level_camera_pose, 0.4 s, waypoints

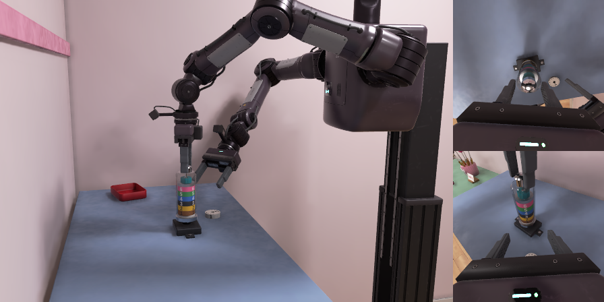R -56 333 1278, -44 58 -68, -84 0 54, 80. L -112 264 1181, 0 100 0, 5 0 100, 54. Base. Camera 452, 0 18 98, 100 -1 0
R486583569456558432416500554080 L472566545500600500505500600054 B500500500

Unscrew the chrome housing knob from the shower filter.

L472566545500600500504500600014
